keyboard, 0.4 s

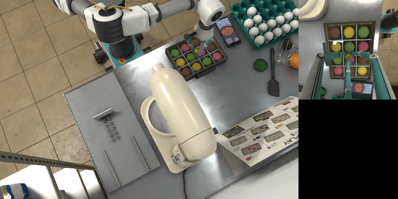R 186 1113 557, -3 100 -7, 8 7 99, 16, tips 0 -14 199, 13 7 199, -12 7 198. Base. Camera 1189, -3 96 28, 100 3 0

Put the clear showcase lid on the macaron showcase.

> d1 f4 w3 x15 thumb 1 0 0 middle 0 1 -1
